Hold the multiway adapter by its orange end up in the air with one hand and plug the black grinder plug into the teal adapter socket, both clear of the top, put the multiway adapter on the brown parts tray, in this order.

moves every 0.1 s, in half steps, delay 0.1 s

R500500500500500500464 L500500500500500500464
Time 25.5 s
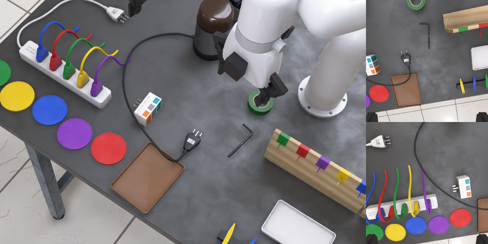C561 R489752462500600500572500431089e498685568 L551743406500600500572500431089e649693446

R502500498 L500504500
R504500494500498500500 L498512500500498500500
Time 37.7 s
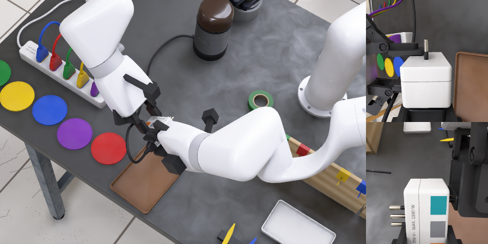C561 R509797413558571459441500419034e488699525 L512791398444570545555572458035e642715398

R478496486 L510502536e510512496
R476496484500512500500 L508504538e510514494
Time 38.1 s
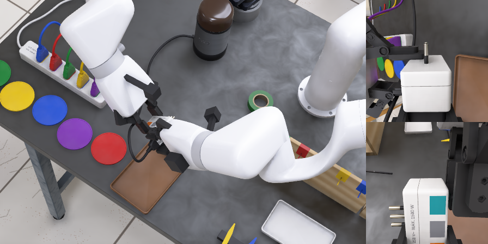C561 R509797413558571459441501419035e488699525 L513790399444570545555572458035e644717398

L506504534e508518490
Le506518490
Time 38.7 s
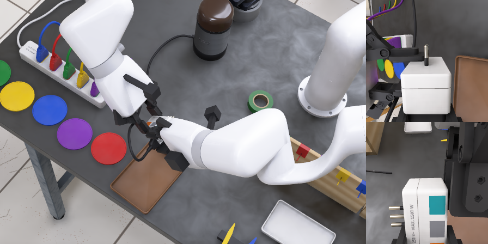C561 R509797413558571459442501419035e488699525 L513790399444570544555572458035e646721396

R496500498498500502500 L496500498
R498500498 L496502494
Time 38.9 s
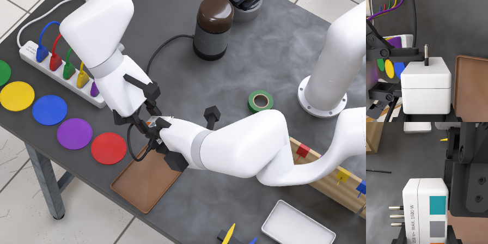C561 R509797413557571459442500419035e488699525 L513790399444570545555572458035e646722395

R500500500 L496500494500500500500
hold
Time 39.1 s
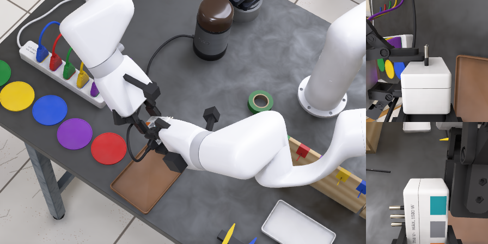C561 R508797413557571458441499419034e488699525 L512791399444569545555572458035e645722395

hold
L500500496500498500515
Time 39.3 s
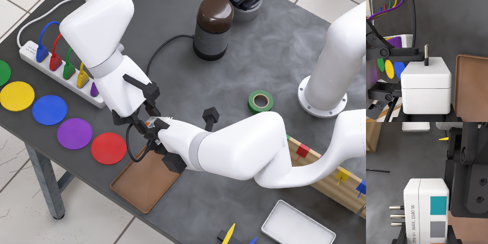C561 R508797413557571458441500419034e488699525 L512791399444569545555572458035e645722395

hold
hold
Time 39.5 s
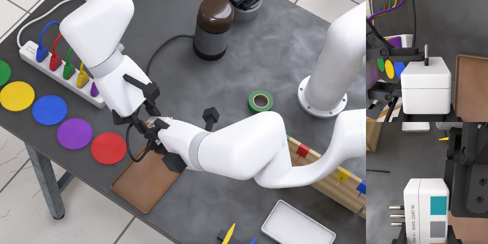C561 R508797413557571458441499419034e488699525 L512791399444570545555572458035e645722395

hold
hold
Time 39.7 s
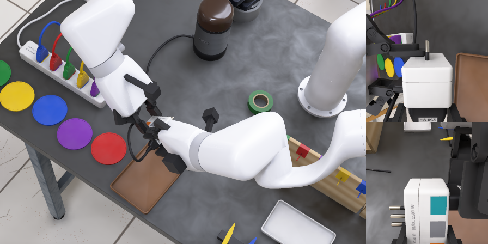C561 R509797413557571459442500419034e488699525 L512791398444569545555572458046e645722395

hold
L502500500
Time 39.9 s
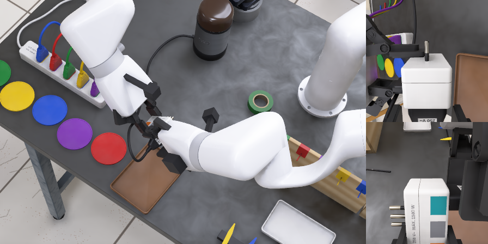C561 R509797413557571459442500419034e488699525 L512791398444569545555572458050e645722395

L506494496
L514484490
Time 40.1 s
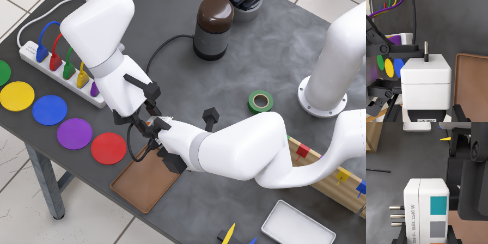C561 R509797413557571459442500419034e488699525 L512791398444570545556572458050e645722395

R500500498500502500500 L528462476
R500502496504506500500 L544446464
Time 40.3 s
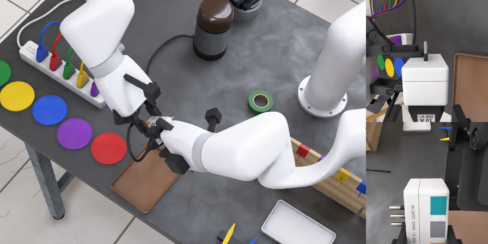C561 R509797413557571458442499419034e488699525 L513790398444570545556572458050e646722396

R500510490514518504500 L556440452
R500516482522532508500 L562442452
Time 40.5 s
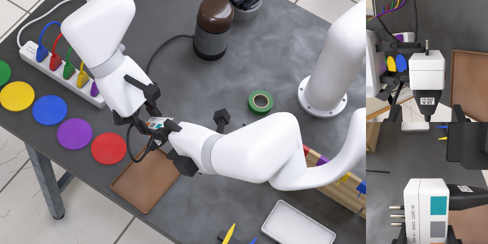C561 R509797412556572458439501420034e488699525 L519783393444570544556572458050e650722398

R502522476530544512500 L564446448
R502526474534550514500e552514478 L564452448
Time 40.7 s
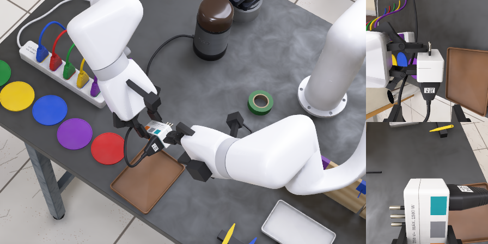C561 R509799410549577459430506428034e490699524 L524778389443570544556572458050e655722401

R500528472536554516500 L562458450e536524514
R502524472536554516500 L554464456e530528508
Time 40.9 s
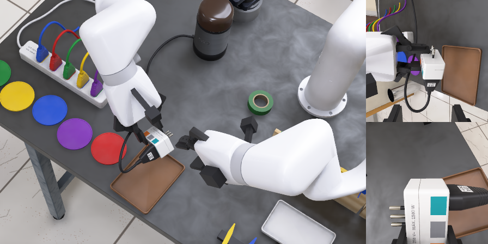C561 R509802408539584461419511442034e494700522 L531773384443570544556572458050e659723404

R500524472536552516500 L536476470e518522502
R500524472536552514500 L520484482
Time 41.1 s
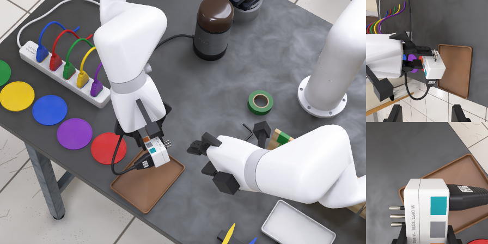C561 R509804405527590466410512459034e500703519 L536770380443570544556572458050e663726405

R500526474536552514500
R500524474536554514500
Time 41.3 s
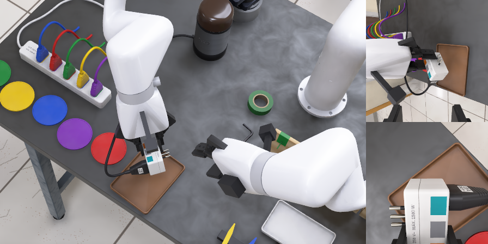C561 R509807403518595473404512477034e505706515 L537769379444569545555572458050e664727405

R502524474536552516500
R502524476534550514500
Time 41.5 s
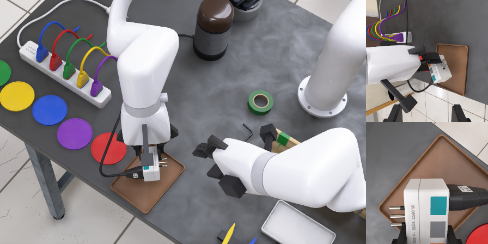C561 R509809401512597480401510491034e510712511 L537769378444569545555572458050e664727405

R502522480530542512500
R500520486522532508500
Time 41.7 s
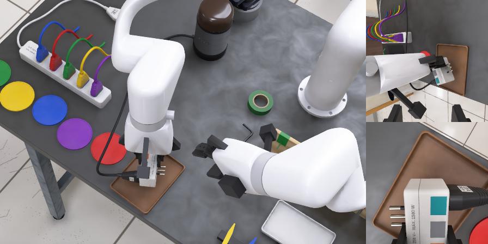C561 R509812398503600493401504513034e513720506 L537769378444570545556572458050e664727405

R500518490512518504500
R500520496504508502500
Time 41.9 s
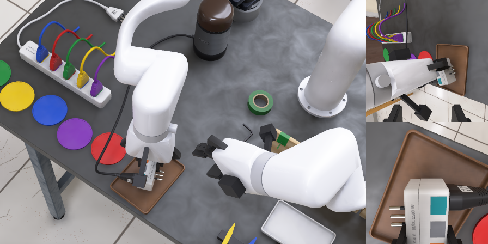C561 R509813397501600499402501521034e513727502 L537769378444570545556572458050e664727405

R500518498
R502512498
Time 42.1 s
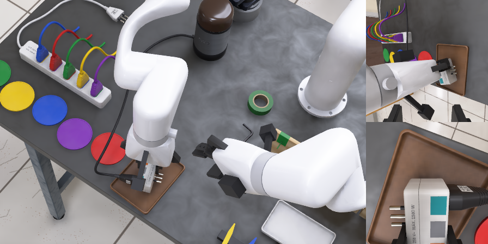C561 R509816397500600501403500524034e512730500 L537769378444570545556572458050e664727405

hold
R500502500
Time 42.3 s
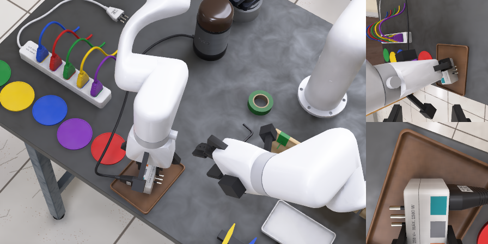C561 R509817396500600501403500524034e513731500 L537769378444570545556572458050e664727405

hold
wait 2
R500502500502500500522
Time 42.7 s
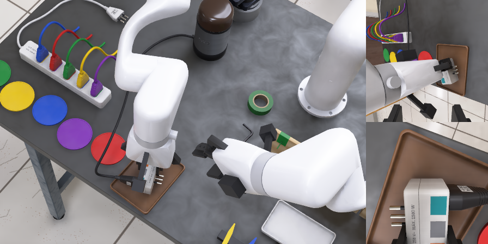C561 R509817396500600500403500524034e513731500 L537769378444570545555572458050e664727405

hold
hold
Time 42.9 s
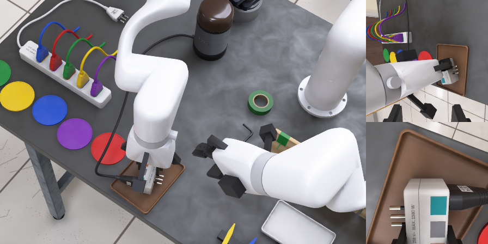C561 R509817396500600501403500524034e513731500 L537769378444570545555572458050e664727405

hold
R500500500
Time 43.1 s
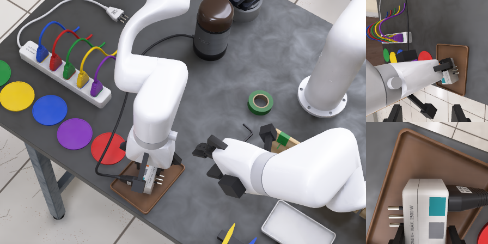C561 R509817396500600501403500524044e512731500 L537769378444570545555572458050e664727405

hold
R500498500
